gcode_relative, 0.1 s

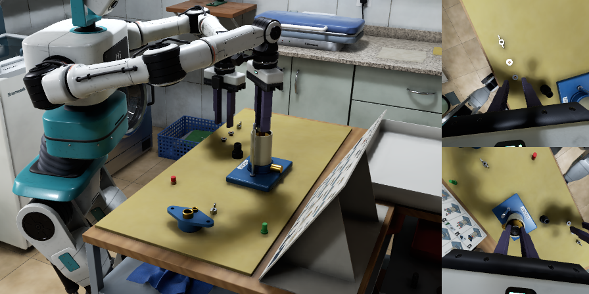R 562 -56 162, 0 1 -100, -49 87 0, 24. L 428 153 79, 0 0 -100, 87 -49 0, 36. Base. Camera 636 -1382 713, -13 90 -42, 99 14 1

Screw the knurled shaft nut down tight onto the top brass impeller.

T1 G91 G1 X0.0 Y0.0 Z0.0 A0.0 B0.0 C-11.4 S0.2
